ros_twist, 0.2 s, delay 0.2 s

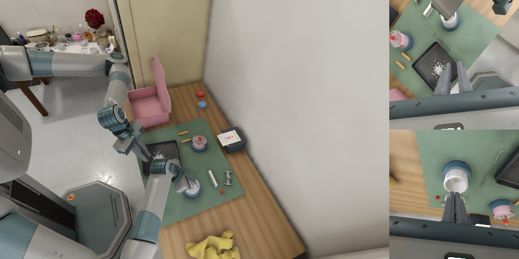R 665 -239 110, 49 -1 -87, 0 100 0, 1. L 498 -94 206, 29 -19 -94, -69 -72 -7, 15. Base. Camera 488 -554 989, 27 54 -80, 92 -38 6

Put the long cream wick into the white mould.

right_twist: {linear: {x: 0.001, y: 0.000, z: -0.016}, angular: {x: 0.00, y: 0.00, z: 0.00}}
right_gripper: {position: 0.000}
left_twist: {linear: {x: 0.000, y: 0.000, z: 0.000}, angular: {x: 0.00, y: 0.00, z: 0.00}}
left_gripper: {position: 0.015}
cmd_vel: {linear: {x: 0.000, y: 0.000}, angular: {z: 0.00}}
